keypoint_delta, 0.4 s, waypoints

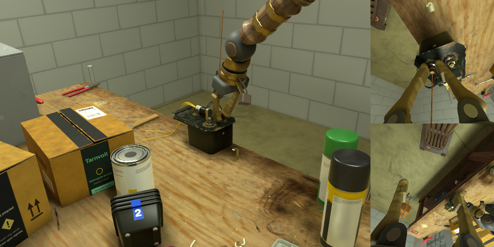R 367 89 1034, 0 100 0, -37 0 -93, 100. L 78 368 848, -19 93 30, -84 1 -54, 15. Camera 468, -3 42 91, 100 6 0

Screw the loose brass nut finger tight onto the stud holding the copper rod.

R501500501499500500499500500 L520498525484500447446501466
